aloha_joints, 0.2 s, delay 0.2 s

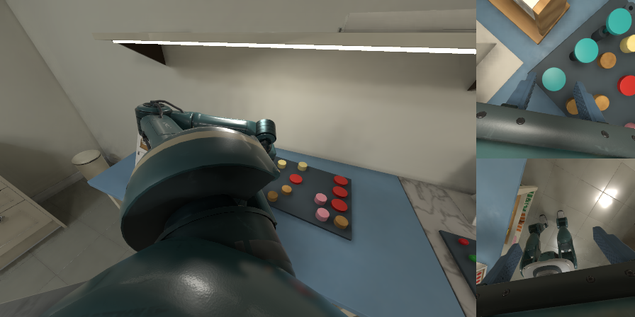R joints 129 41 -92 116 -54 97 -103, 327 -131 403, 0 0 -100, 0 -100 0, 110. L joints 98 115 -110 129 -121 87 -80, 235 532 147, 3 36 -93, 99 -12 -1, 58. Torso joints 482. Base. Head 75 39. Camera 51 83 571, 20 76 -62, 97 -25 0
[1.707, 2.008, -1.912, 2.255, -2.116, 1.514, -1.391, 0.53, 2.245, 0.709, -1.614, 2.021, -0.935, 1.698, -1.798, 1.00, 0.482, 0.000, 0.000, 0.000, 1.316, 0.674]

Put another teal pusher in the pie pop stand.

[1.693, 2.001, -1.937, 2.240, -2.131, 1.481, -1.382, 0.53, 2.245, 0.709, -1.614, 2.021, -0.935, 1.698, -1.798, 1.00, 0.482, 0.000, 0.000, 0.000, 1.314, 0.674]
